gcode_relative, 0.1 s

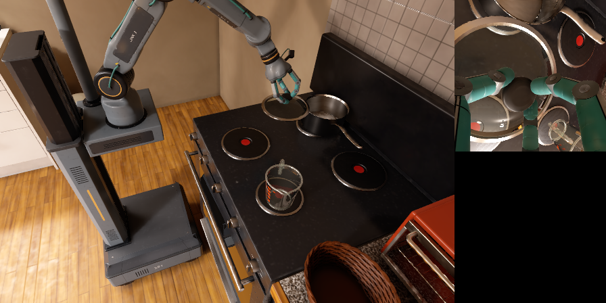R 643 -274 1100, 43 -34 -83, -20 -94 28, 27, tips 0 -28 146, 8 5 140, -23 14 147. Camera 113 -1005 1656, 26 67 -69, 93 -36 0

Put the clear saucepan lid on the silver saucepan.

G91 G1 X23.7 Y-0.5 Z-2.1 A0.0 B0.1 C2.2 S12.2
